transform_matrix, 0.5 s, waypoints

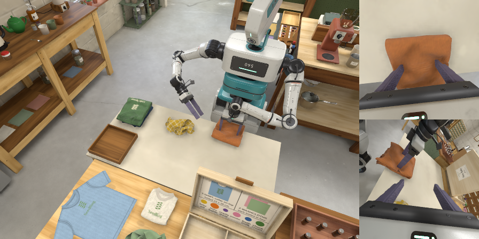R 368 -196 947, 35 78 -53, 82 2 58, 100. L 313 2 823, 1 0 -100, 5 -100 0, 105. Base. Camera 1276 68 2018, -59 -26 -76, -40 91 0
right matrix: -0.460 0.817 0.347 0.368 0.629 0.024 0.777 -0.196 0.627 0.575 -0.526 0.947; gripper: 0.100
left matrix: 0.998 0.055 0.008 0.313 0.055 -0.998 -0.001 0.002 0.008 0.001 -1.000 0.823; gripper: 0.105
base: 0.000 0.000 0.000

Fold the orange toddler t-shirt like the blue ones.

right matrix: -0.456 0.822 0.342 0.368 0.626 0.023 0.779 -0.196 0.633 0.570 -0.525 0.947
left matrix: 0.993 0.116 0.000 0.310 0.116 -0.993 -0.004 0.002 0.000 0.004 -1.000 0.821
